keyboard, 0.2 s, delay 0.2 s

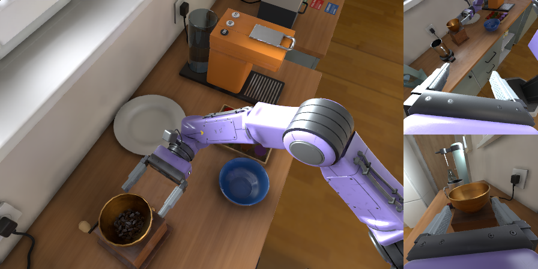R -93 661 226, -55 9 -83, -83 0 56, 94. L 204 520 -274, -38 55 74, 90 39 17, 94. Camera 1689, 5 85 52, 100 -6 0

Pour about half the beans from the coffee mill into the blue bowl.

R> a6 f4 s9
